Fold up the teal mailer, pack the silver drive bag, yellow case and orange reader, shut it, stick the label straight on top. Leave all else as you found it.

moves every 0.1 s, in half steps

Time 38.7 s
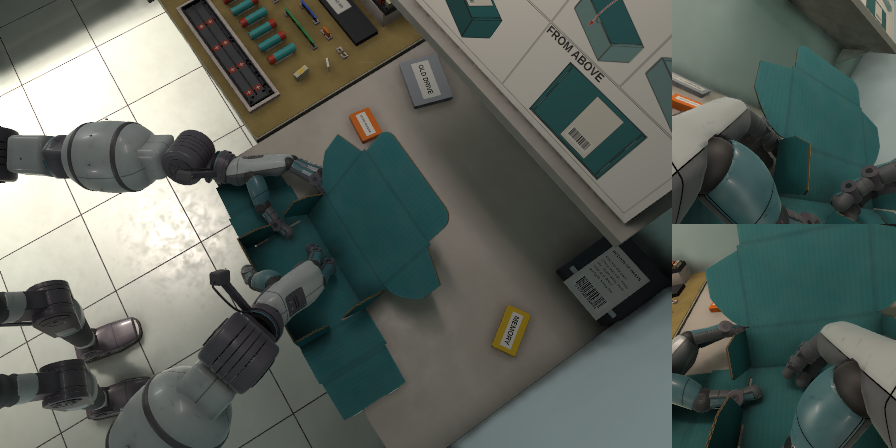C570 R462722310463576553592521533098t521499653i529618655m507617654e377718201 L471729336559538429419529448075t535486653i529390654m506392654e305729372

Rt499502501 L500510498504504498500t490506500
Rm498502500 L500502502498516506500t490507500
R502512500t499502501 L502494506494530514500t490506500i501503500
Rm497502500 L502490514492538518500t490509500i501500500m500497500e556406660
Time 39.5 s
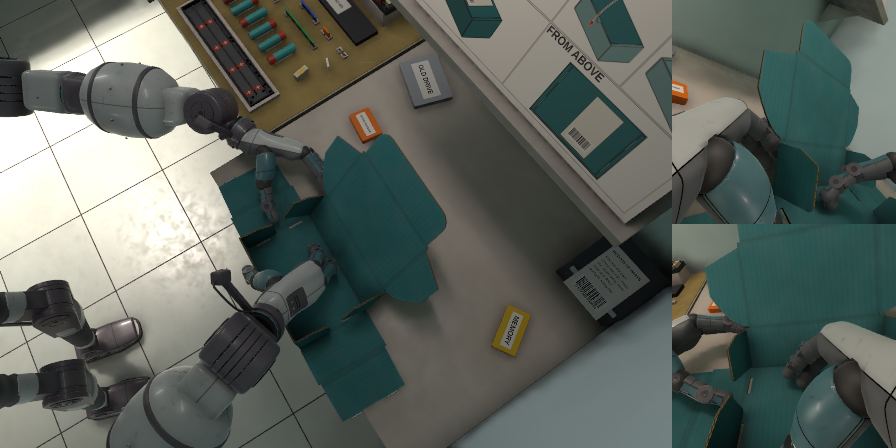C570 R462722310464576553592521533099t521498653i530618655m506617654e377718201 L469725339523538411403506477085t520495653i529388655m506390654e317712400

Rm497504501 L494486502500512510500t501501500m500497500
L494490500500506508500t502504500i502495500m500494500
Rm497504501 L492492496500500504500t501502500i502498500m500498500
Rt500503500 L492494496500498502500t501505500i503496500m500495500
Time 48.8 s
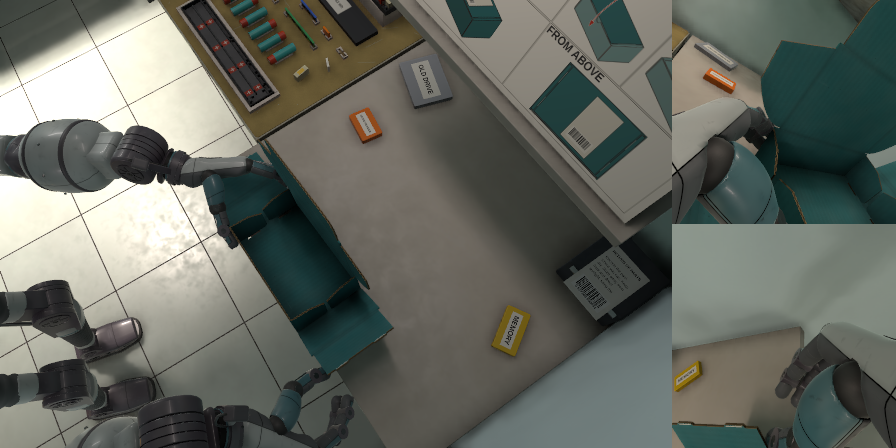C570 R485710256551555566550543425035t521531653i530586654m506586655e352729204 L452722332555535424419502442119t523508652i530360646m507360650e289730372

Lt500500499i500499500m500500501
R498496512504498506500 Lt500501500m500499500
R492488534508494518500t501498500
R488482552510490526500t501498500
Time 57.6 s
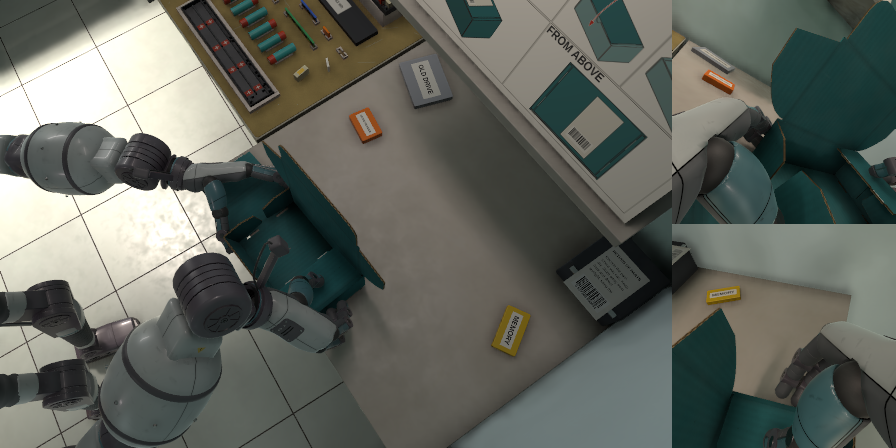C570 R483714293523584549560527425037t522528653i530586654m506586655e383719217 L451726332557535426419508442119t522517649i528355644m506359649e287730374

R492532512462500476500t498499500
R494538510470500480500e500496482
R496540504480500486500
R500538500488500492500i500499500m500497500
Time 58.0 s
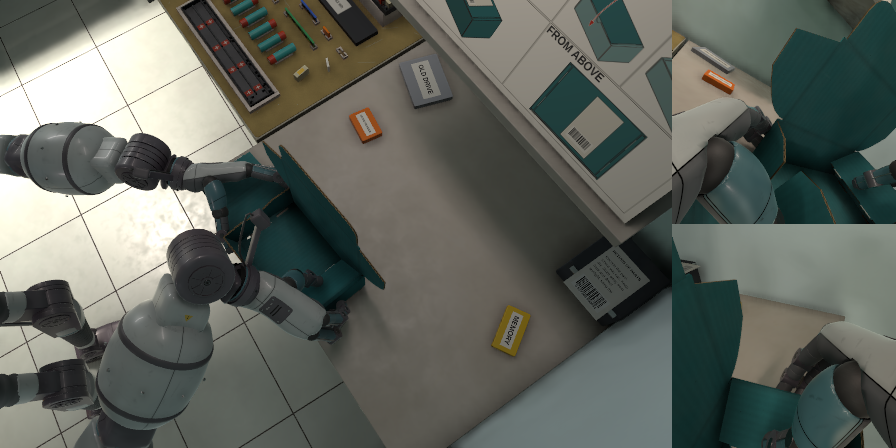C570 R482720294534588533562505421040t524525654i530586654m506586655e383718214 L451726332557535426419508442119t522517649i528355644m506359649e287730374

R502532498t498501500i500496500m500495500
R504524496496500500500t497502500m500495500 L502500500
R508520494t496502499i500499500m500500499
R508520494t496509499i500498500m500498499
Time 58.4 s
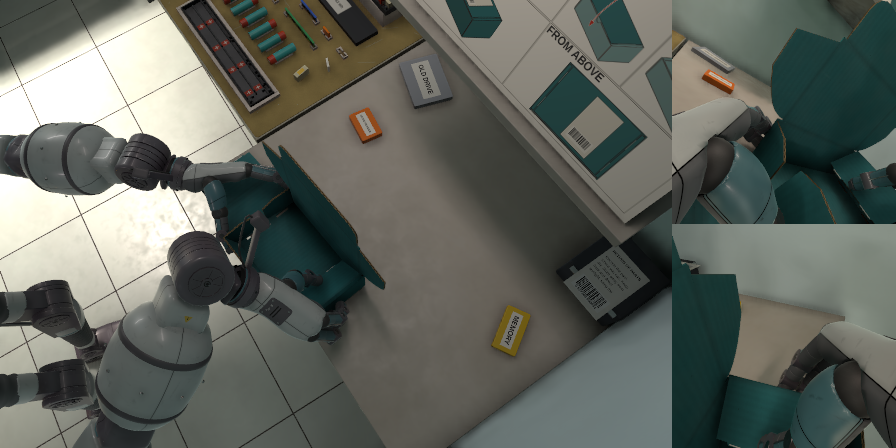C570 R482721294534588532562505422041t526522654i530583655m506584655e383718213 L451726332557535425419508442119t522517649i528355644m506359649e287730374

R508520494i500498499
R508518494
R508518494
R510518492
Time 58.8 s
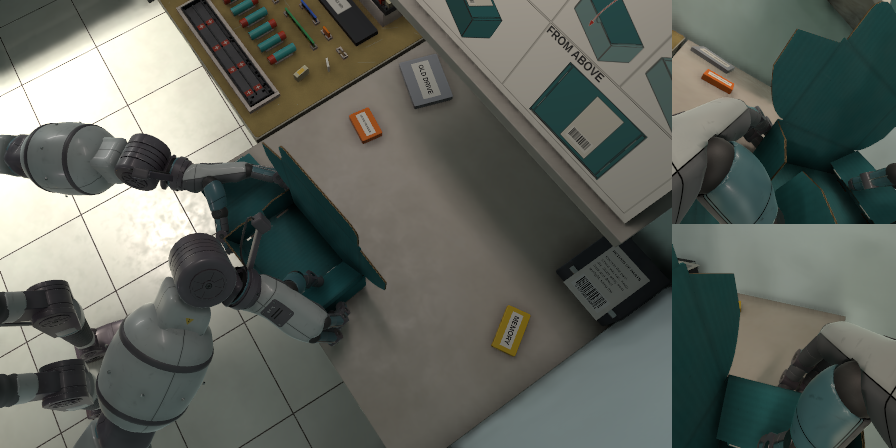C570 R483721293534588533562505422040t526522654i530582654m506583654e383718213 L451726331556535425419508442119t523517649i528355644m506359649e287730374

R510518492
R508518494
R506518494 Li500501500
hold
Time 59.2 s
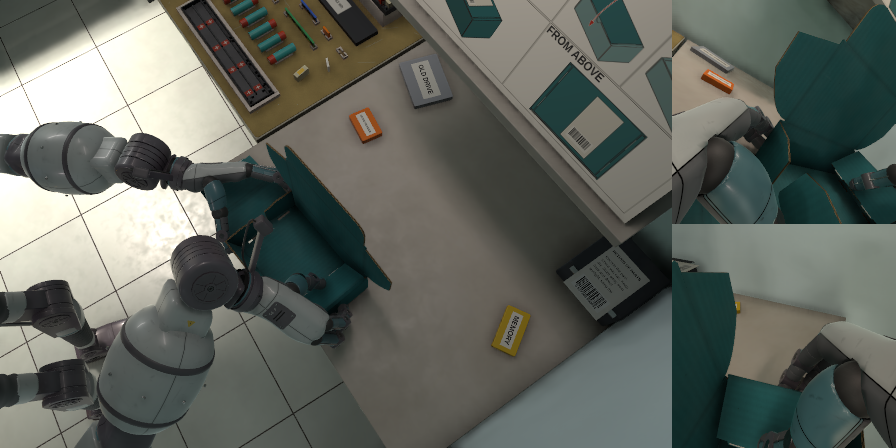C570 R483721292534588533562505422040t526523654i530583654m506584655e383718212 L451726331556535425419508443119t523516649i528355644m506359649e287730374

R506518494498502500500
hold
R506518496498502502500
hold
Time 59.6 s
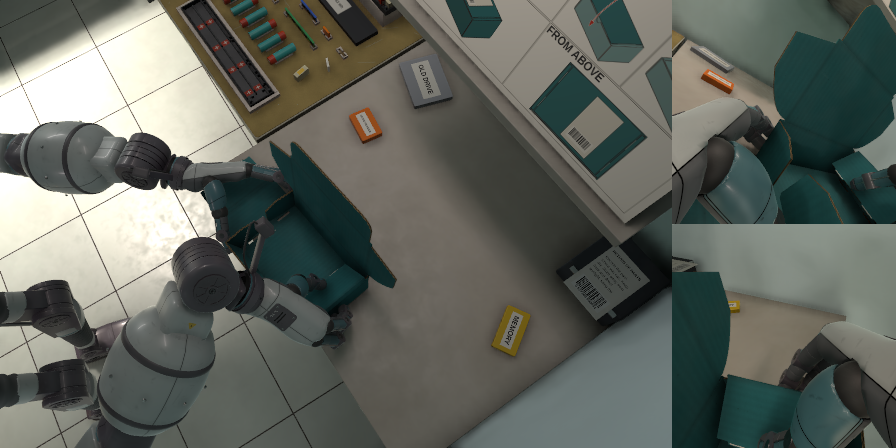C570 R484721292533588534562506422040t526523654i530583654m506584655e383718212 L451726332556535425418508443119t523516649i528355643m506359649e287730375

Lm500501500
hold
R504514498498500500500
R510508494506496504500
R516502492512494510500
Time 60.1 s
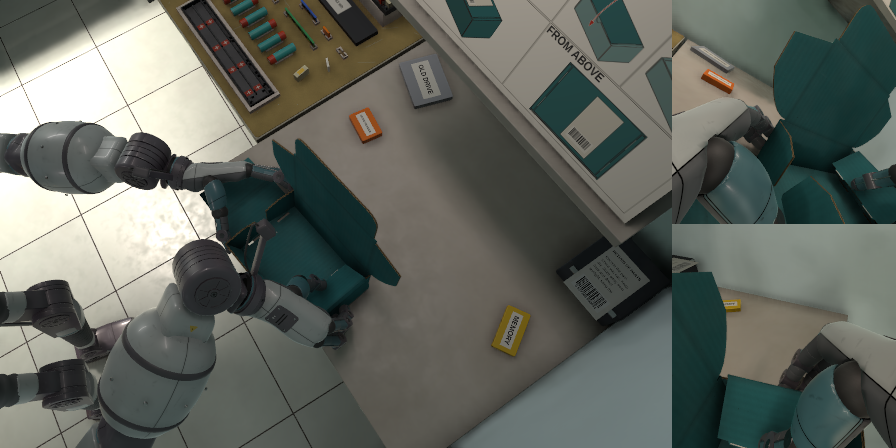C570 R484721292531588536563509423040t525524654i530583654m506584655e382718212 L451726332556535425418508443119t523515650i528355643m506360649e287730375

R516500490512496510500 Lt501498500m500503501
R510498492510498508500 Lt499502499i502502501
R504498494t499509499m500496499
R502500498502500500500t500510499i499496500m500495499 Lt499509497i501499501m500499500
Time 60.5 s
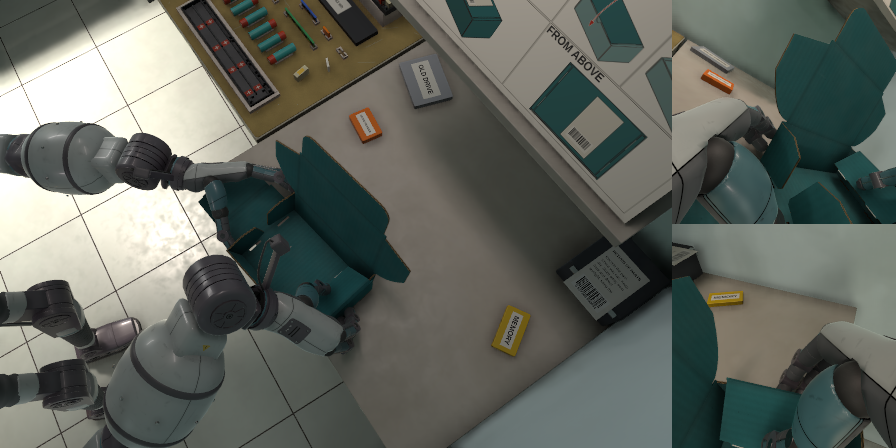C570 R486720290525587543564519426038t523525654i530583654m506585655e383718212 L452726332556535425419508442119t522515649i530357644m506362650e287730374

Rt501510498i499495499m500494498 Li500502502
Rt501511498i500494499m500493498 Li500503503
Rt501513498i500494499m500493498 Lt500502499i500501500
Ri500493499m501492498 Li500504503
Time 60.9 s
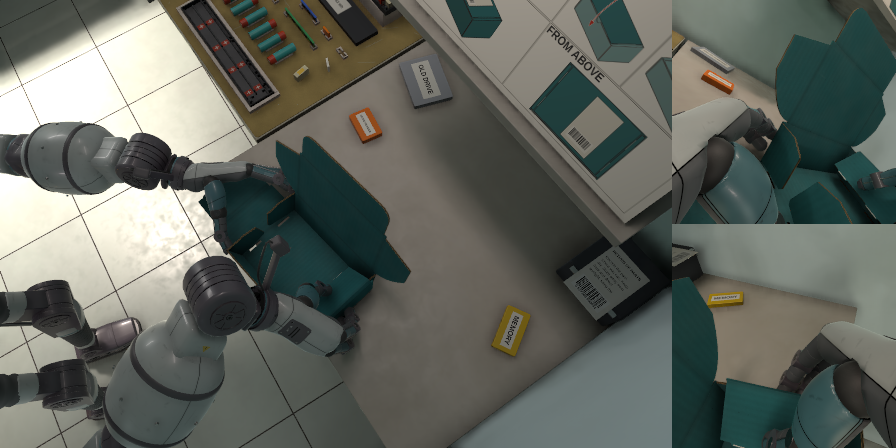C570 R486720290525586544564519426035t523527653i530581654m505584655e383718211 L452726332557535425419508442119t522522647i530358646m506361650e287730374

Rt502514497 Li500505503
Rt502514497i500493498
Rt502515497i500493498 Li501504503
Rt502516497i500492497m500492497 Li501503502
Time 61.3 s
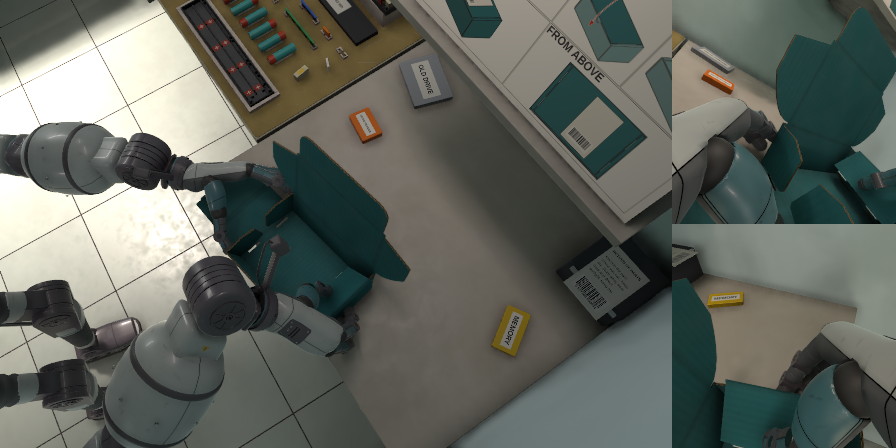C570 R486720290525586544564519426034t524528653i530580654m506584655e382718211 L452726332557535425419508442119t522522647i529361649m506361650e287730374

Ri499491497m500491497 Lt499502499i501501500m500498499
Rt503517496 Lt500505497i501496496m500495496
Rt503518496i499491497 Lt504509495i501491493m500492494
Rt504519496i500490497m500491497 Lt500510495i500488490m500491493
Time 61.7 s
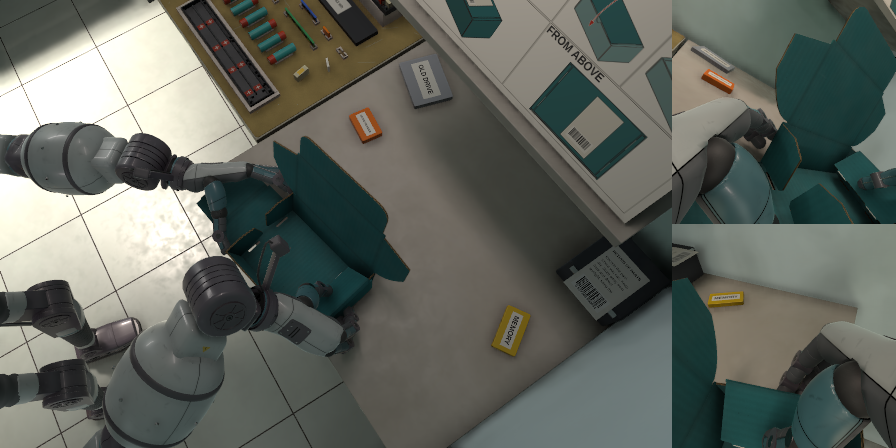C570 R486720290525586544564519426033t524528653i529580654m506583655e382718211 L452726332557535425419508442119t522525645i530360647m506358647e287730374

Rt503520496i500489497m500491497 Lt498506496i500490491
Rt503521495m500491497 Lt497503497i499495496
Li500500501
Rt501522494i500487496
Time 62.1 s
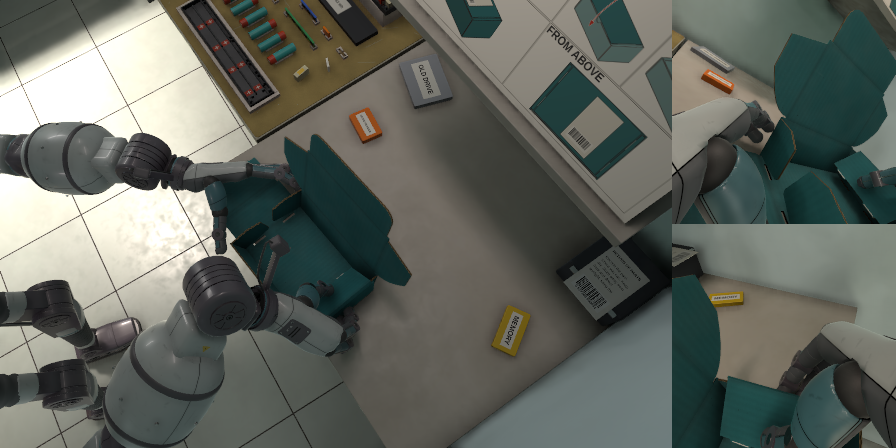C570 R486720290525586544564519426031t526529653i530580654m505582655e382718211 L452726332556535425419508442119t519533640i530349638m506350641e287730374

Rt501524494i500485496m501489497 Lt502501500i500502502
Rt501525493m501489496 L500498496500500502500
Rt501525493i500484495 L500494494498498504500i500502501
Rt500526493m501489496 L502494492496496504500
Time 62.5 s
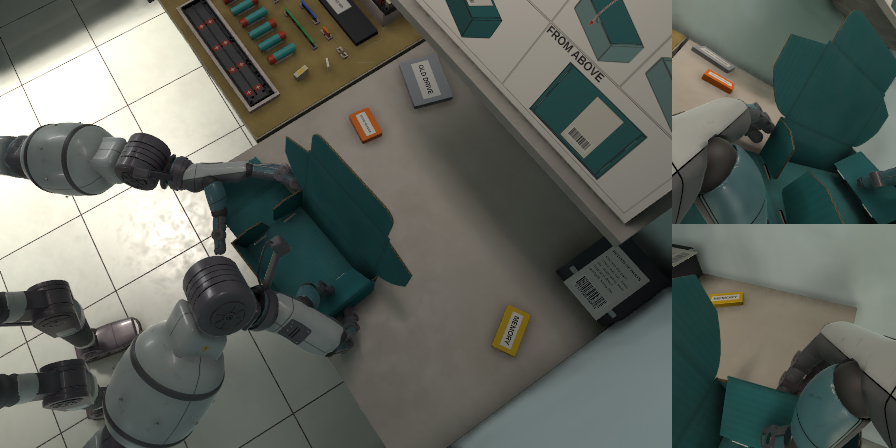C570 R486720290525586544564519426030t527530653i530579654m505581655e382718211 L452726331556536426419507442119t521534640i530349640m506350641e287730372

Rt500527492i499483494 L502494490496496504500
Rt501528492m500488495 L502492490498498504500i501503502
Rt501529492i499482494 L502492488498498504500
Rt501529491m501487495 L508494484498494502500
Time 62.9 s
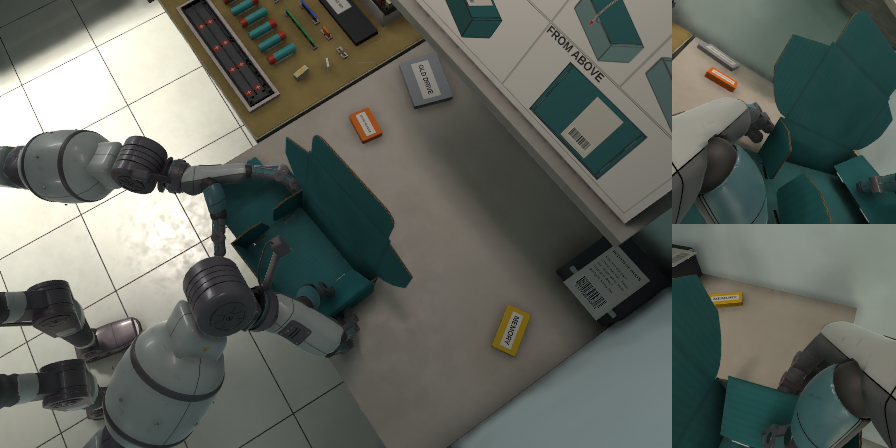C570 R486720290525586544564519426029t526531653i529579654m505581655e382718211 L452724330558535427421503439119t521534640i529348639m506350641e288732366

Rt501530491i500481494 L514494480498490502500i502505503e510512448
Rt501531491i500480493 L516494474500490502500i502506503e514512448
Re504498496 L516496474500490502500e512510450
Rt500531490i500478492m500485494 L510498480500494500500i503508504
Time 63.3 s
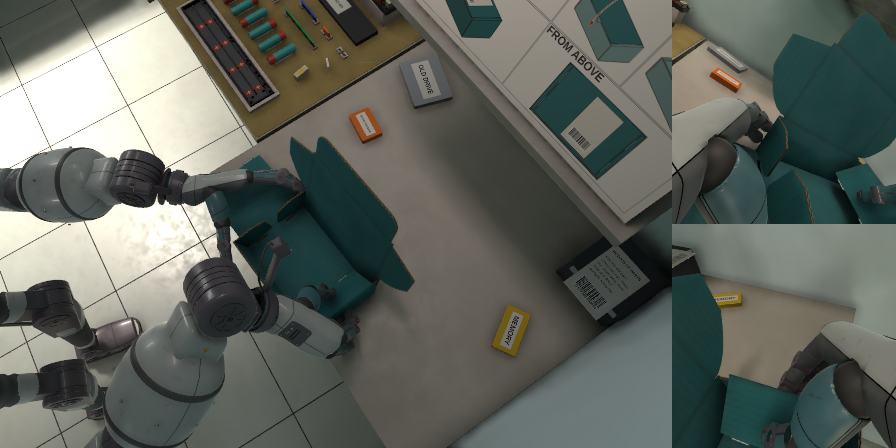C570 R487720290526586544564519425029t527532653i529580654m506582655e383718211 L455723327565536432428501431119t521534640i528346637m506350641e289735352

Li503510506
Rt500532489i500476491 Li504511506
Li504513507
Rt500533489i500475491m502484494 Li504513507
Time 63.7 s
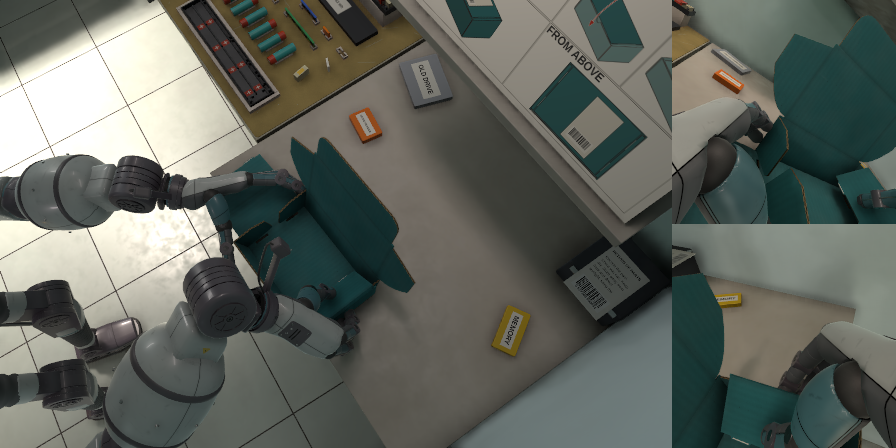C570 R487720289526586543564519425028t527532653i529580654m505582655e383718210 L455723326566535434429501429119t521534640i529346637m506350641e289736349

L504500492t500503498i504511505m500497498
L502502502500502500500t500503497i504510504m500496497e502496526
L500504512500500502500m500497497e500496530
L506502516t500501498i503507502
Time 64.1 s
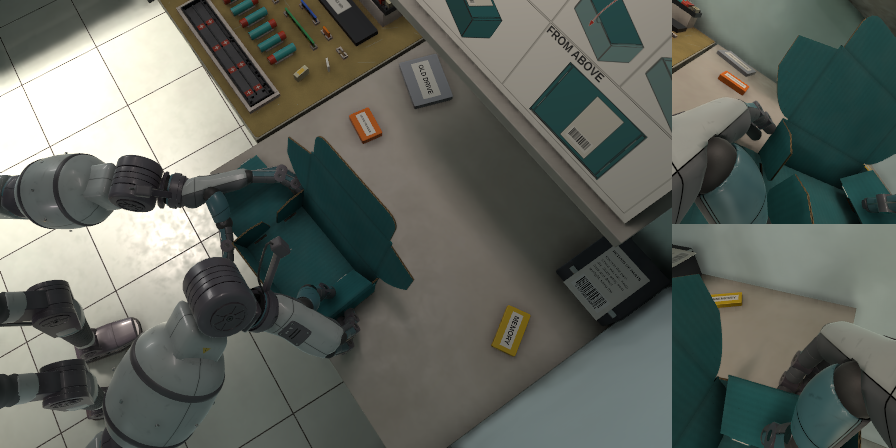C570 R486720290525586544564519425028t527532653i530580654m506581655e383718210 L455723329567536435431500428119t521537637i531353640m506347638e289736350

L514500518500506500500i502504501
L520498510500510500500i501501501
L522500502502514500500i501498500
Rt498534488 L520498492502518498500i500497499
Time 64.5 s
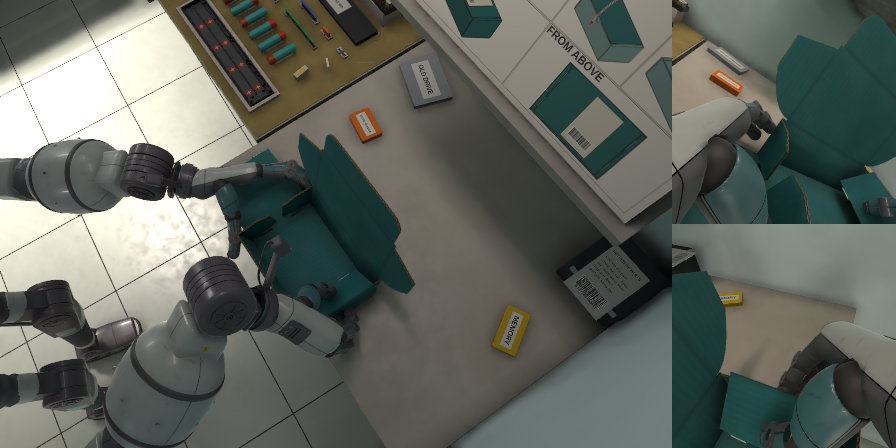C570 R487720290526586544564519425027t529532653i530580654m506580655e383718211 L459723330563536431426500433119t521538637i531350638m506347638e293734360

L516500488500518498500i500499500
L508500488500514500500
hold
hold
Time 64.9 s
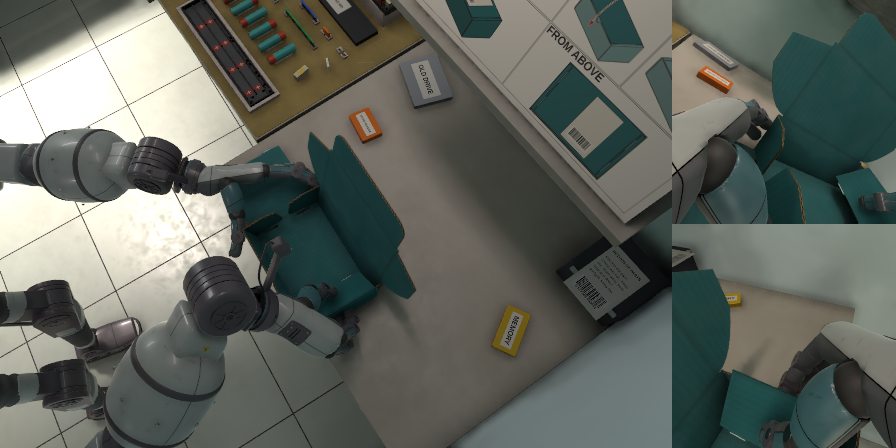C570 R487720290526586543563519425027t530533653i529580654m506579655e383718211 L460723330559535428422501437119t521537637i529344635m506347638e296731368

Rt495533488m500487494 Li502507504
Lt500502497i502505503m500498498
L496500500t500505494i503501499m500494494
L490500508t500507494i503499497m500493494
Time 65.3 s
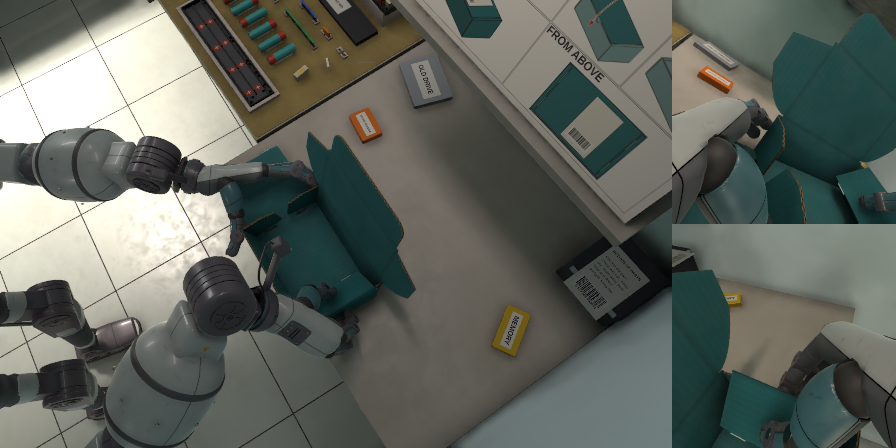C570 R487720290526586544563519425027t529532653i529580654m505579654e383718211 L460723330559535427422500437119t521540633i530345634m506343634e296731369

L488500516i503498496
L490502520i501497497m500498498
Rt496534488 L498506518500508498500t500501499i499497498
L506508512500514500500i498498499
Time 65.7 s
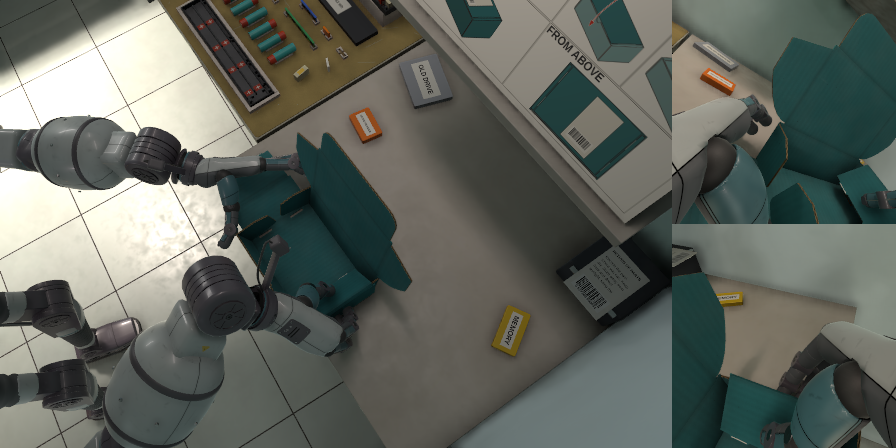C570 R486720290525586544564519425027t527532653i529579654m505579654e383718211 L458724333556535425419501441119t521545630i531341631m506340631e295729376

L512508512500516500500
L512510514500514500500
L506508510500508500500
L502502504i500499500
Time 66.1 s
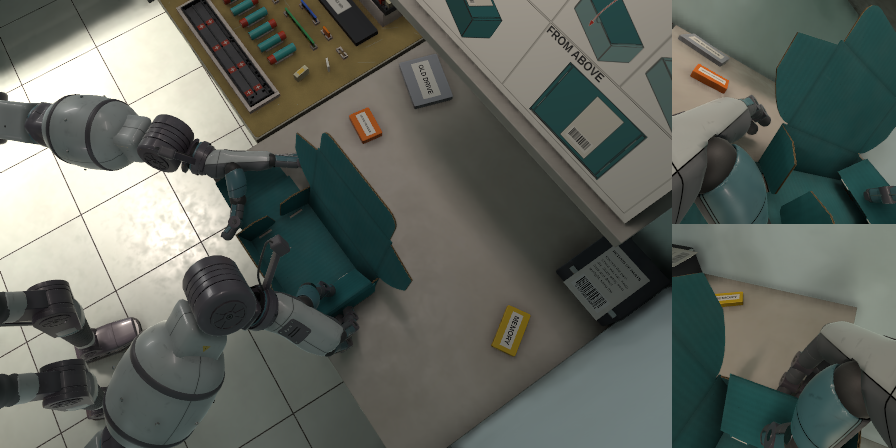C570 R486720290525586544564519425027t527532653i529578654m505579654e383718211 L460725335549535420415501448119t521545630i530341631m506340631e299722390

hold
Rt495534488
L500498498
L494496486500494500500
L488496474500486500500
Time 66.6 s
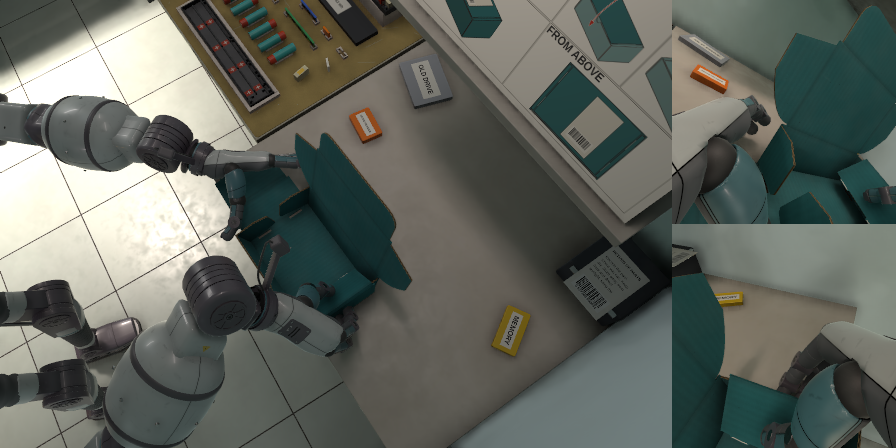C570 R486720290525586544564519425027t527532653i529578654m505579654e383718211 L460725335550535421415501447119t521545630i530340630m506340631e298723388

L496498470500488500500e486534426
L510498476t500498502i500503503m500502502
L512498488t500494504i500506505m500505505
L504500500t500492509i500509508m500508508
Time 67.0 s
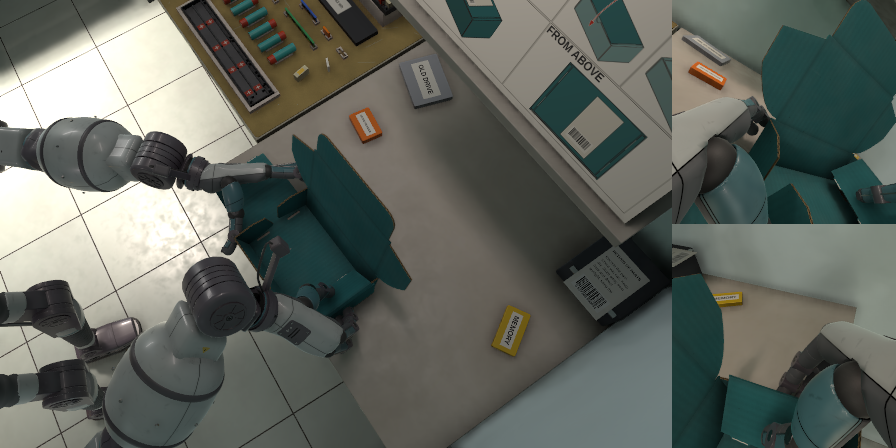C570 R486720290525586544564519425027t526532653i529578654m505580654e383718211 L460724329554535424418501442119t521544630i530343633m506342633e298728377

Lt500488510i500510509m500510509
L500498502t500489509i500511509m500511509
L502498500t501488508i500512509m500512509
L502496500t501488508i500500499m500512509
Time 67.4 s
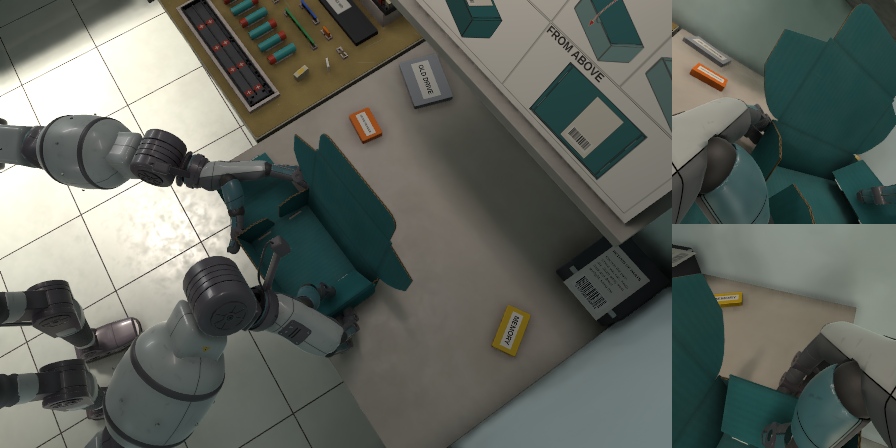C570 R487720290526586544564519425027t526532653i529579654m505580654e383718211 L460724330554535424418501442119t520536639i530352642m506354645e298728379

L502496500t502497504m500511508
Lt502504496m500511507
Rt494533488 L502496502t502500499i500507504m500502500
L500496502t501496501i500507505m500499497
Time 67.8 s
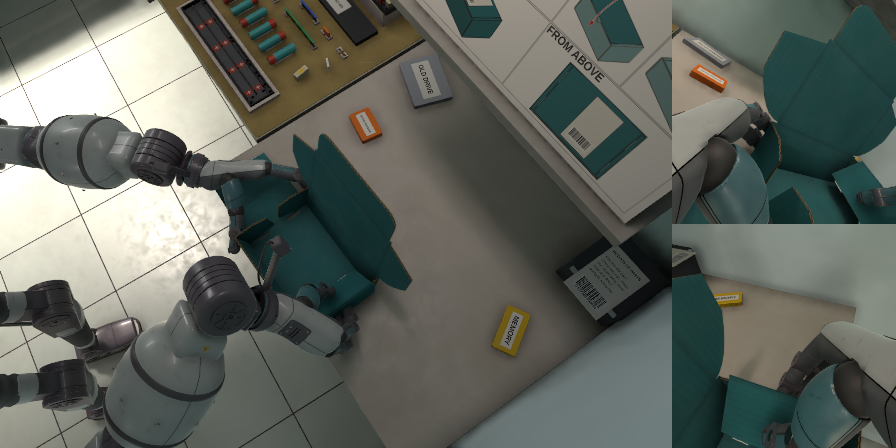C570 R486720290525586544564519425027t526532653i529578654m505579654e383718211 L460723331555535424418502442119t520537639i530351640m506364653e298728378

L498498502t500490505i500507505m500498497
L498498502t500492504m500502500
L498498504t500493503i500506503m500505502
L500498504t501493503i500507504m500506503
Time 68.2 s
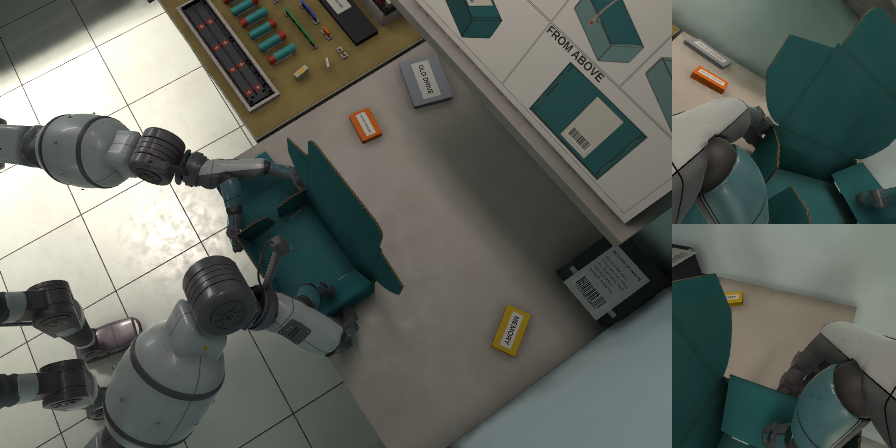C570 R486720290525586544564519425027t526532653i529578654m505579654e383718211 L459723331555535424419502442119t520528643i530357645m506363650e297728379

L500498504t501493503i500508504m500507503
Lt501493503i500507504m500508503
L500500502t501491503i500506503m500509502
R500502498 L500502502t502490503i500506502m500509502
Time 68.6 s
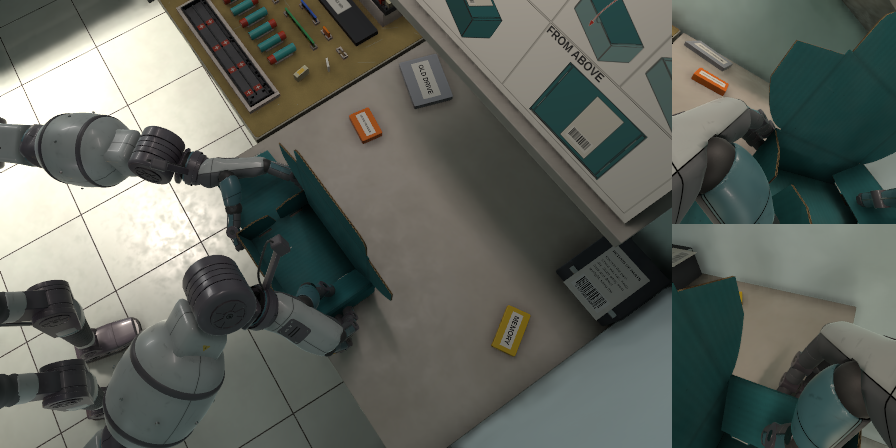C570 R486720291525586544563519425027t526532653i529578654m505579654e383718211 L459722332555535424419502442119t520524645i530362648m506365652e297727379

Lt501490503i499507503m500510502
hold
Lt500490503i499508503m500512502
hold
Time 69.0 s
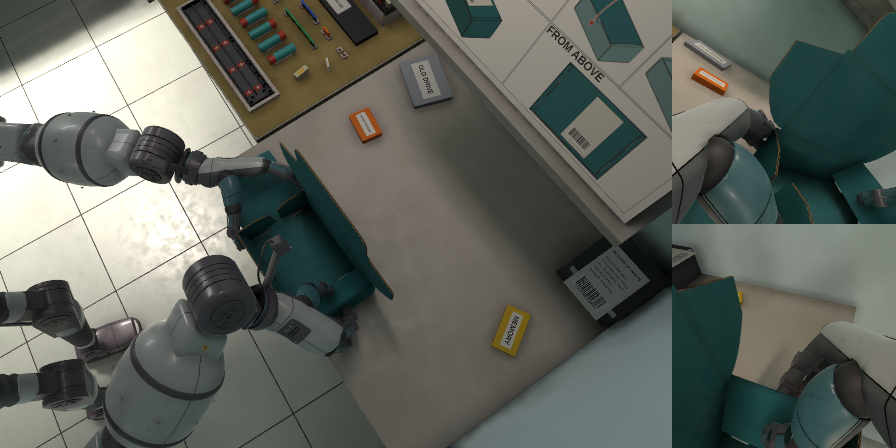C570 R486720291526586544563519425026t526532653i529578654m505579654e383718211 L459723332555535424418502442119t520522646i530361648m506364653e297727380

Rt496526493i500483494m501491497 Lt500489503i499510503m500513502
Rt498509498i500494498m500497499
Rt500499500i500501500m500501500 Lt500487504i499510504m500515503
hold
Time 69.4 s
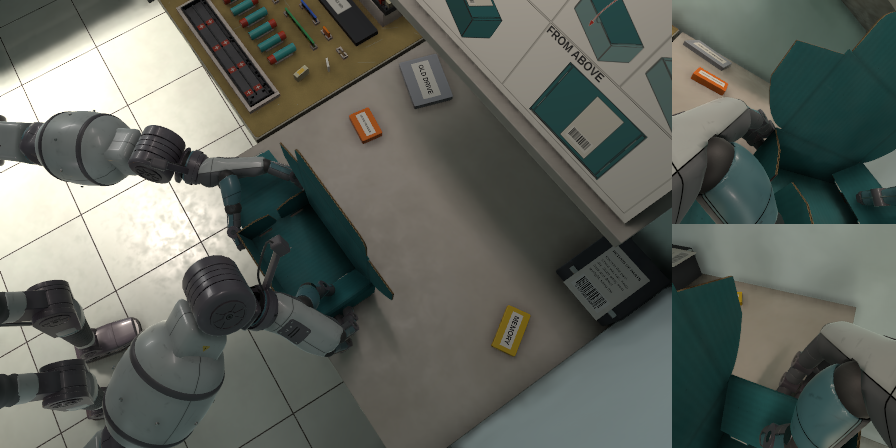C570 R486720290525586544564519425029t528530653i529579654m505579654e383718211 L459723332554535424418502443119t520522647i530362648m506364653e297727380

Rt499500500i500501500m500501500 Lt500486504i500511504m500516502
Rt499500500m500501500 Lt500485504i500513505m500518502
Rt499499500i500501500m500502500 Lt499483504i500511504
Ri500501500 Lt499482504i500511504m500515502
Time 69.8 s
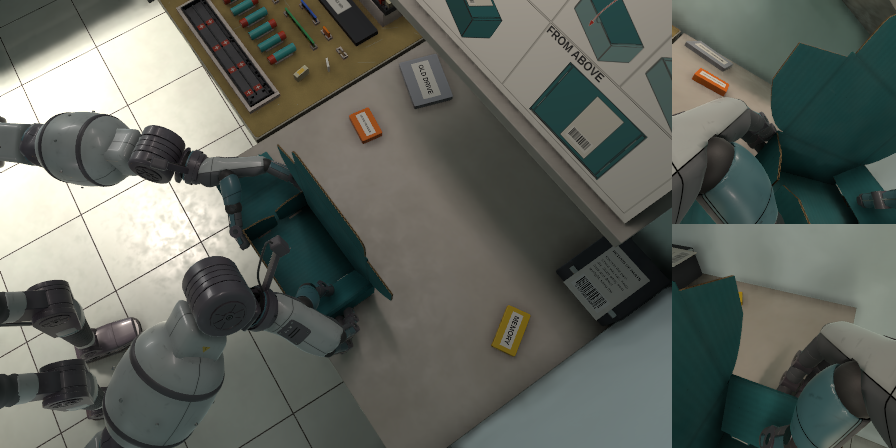C570 R486720290525586544564519425032t527529653i529581654m505581654e383718211 L459722332555535424419502442119t520518648i530367651m506369654e297727379

L500502498t499481504i500512504
Lt500480504i500513504m500516502
Rt499500499
Lt500479503i500514504m499518501
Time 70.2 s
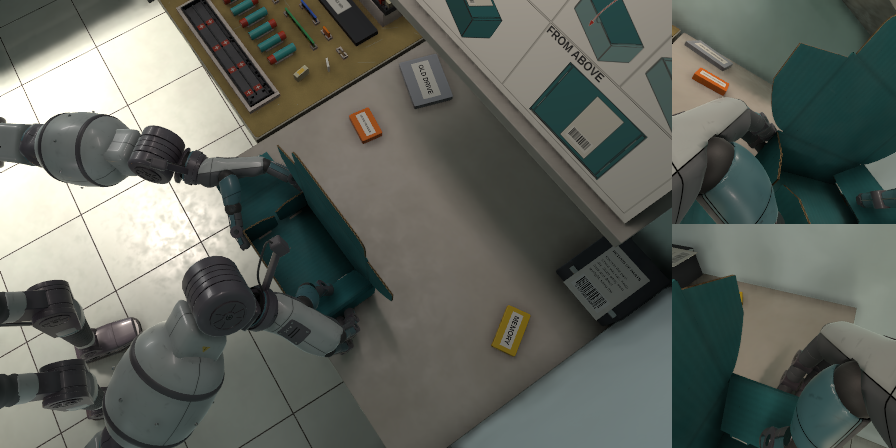C570 R486720290525586544564519426034t527528653i529582654m505582654e383718211 L459723332555535424419502442119t520517649i530366650m507368654e297727379

Rm500499499
Rt495504500m501499500 Lt499477504i500516505m499519502
Rt496509499i500496499m501498499
Rt497515498i500492498m501496499 Lt499476504m499520502
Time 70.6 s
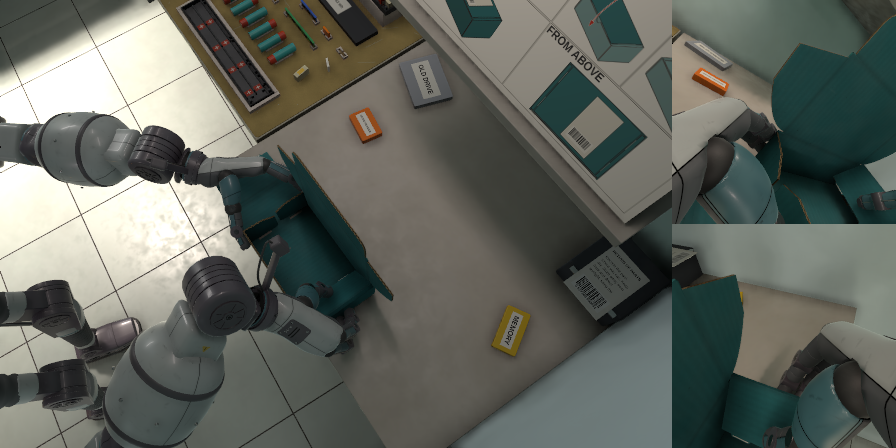C570 R486720290525586544564519426031t524531653i529582654m506582654e383718211 L459723332555535424419502442119t521517649i530366651m506368655e297727379

Rt500515497i500490497m500495498 Lt499474504i500517505
Rt501511498i500491498m500495499
R500502500t501503500i500494499 Lt499472504i500518505m499521502
Rt501499500i500497500m500498500
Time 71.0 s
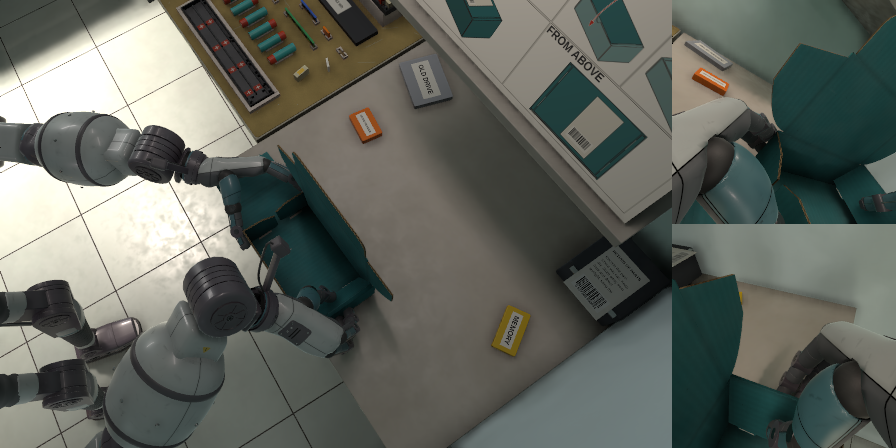C570 R486721290525586544564519425021t523538652i530579654m506580654e383718210 L459722332555535424418502442119t520517649i530366651m506368655e297727380

R500500502t501497501i500498500m500499500 Lt499470504i500519505m499522501
Ri500499500
Rt499497501m500500501
Ri500499500
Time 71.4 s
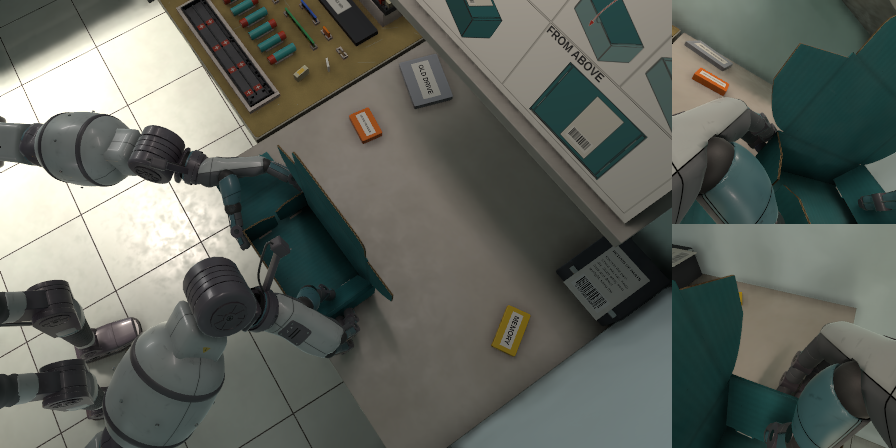C570 R486720290525586544564519425026t524534653i530580654m506580655e383718210 L459722332555535424418502442119t520516649i530366651m506368655e297727379

Rt499498500i501500500
Rt498498500
Rm500500499
hold
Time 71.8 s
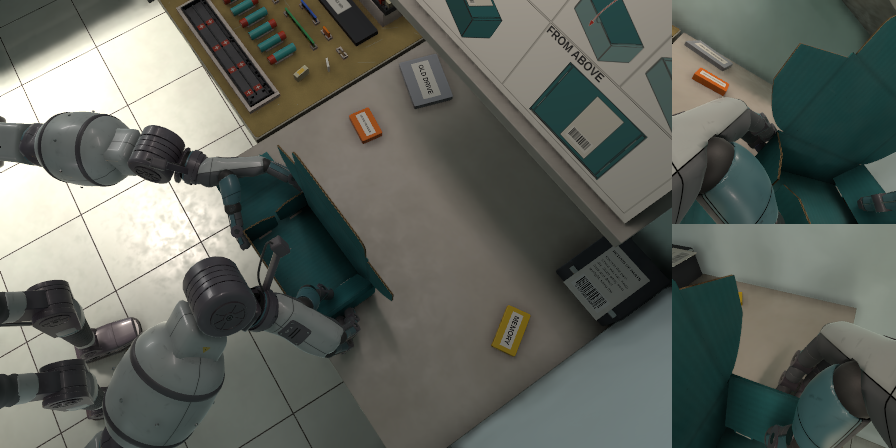C570 R486720290525586544564519425028t522532653i530581655m506581655e383718210 L459722332555535424418502442119t520516650i530366651m506368655e297727380

R502502502498504500500t500504499i499497499m500498499
R504504502494512496500t501516496i499489497m500494498 Li500518505m499524502
R506508502490518494500t502528491i499482494m501490496
R504508502490512494500t503533488i499479492m501488495
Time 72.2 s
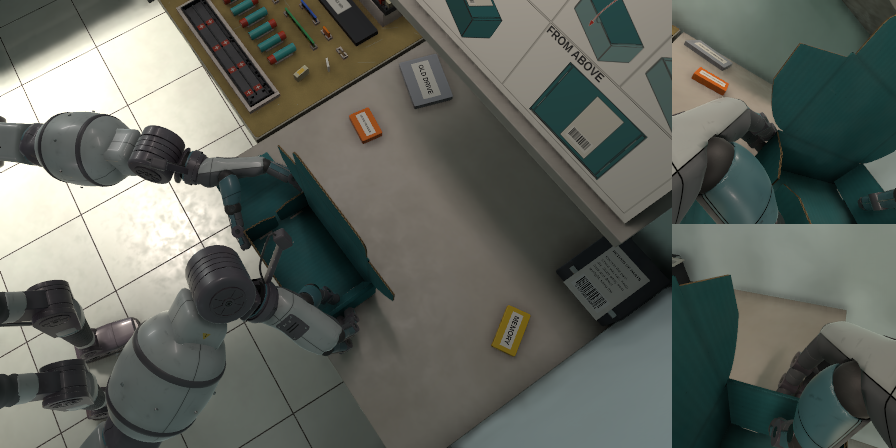C570 R488721290532587537558513419010t522544650i530574653m506576652e383718213 L459722332555535424418502442119t521515650i530365650m506367655e297727380

R502508502492504496500t503525490
R502504498t503522492i500482494m500489497
R502504496i500481494 Lt498472503
R502504496502500502500t504523491i500481493m500489497
